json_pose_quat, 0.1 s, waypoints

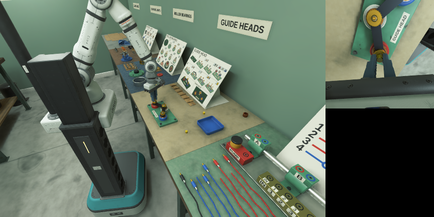R 63 -383 81, 0 0 -100, -70 71 0, 13. Base. Camera -805 -400 637, 80 -3 -59, -8 -99 -6
{"arm": {"position": [0.063, -0.383, 0.081], "rotation": [0.000, -0.381, 0.925, 0.001], "gripper": 0.013}, "base": [0.000, 0.000, 0.000]}

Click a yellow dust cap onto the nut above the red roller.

{"arm": {"position": [0.063, -0.383, 0.074], "rotation": [0.000, -0.380, 0.925, 0.000], "gripper": 0.006}}
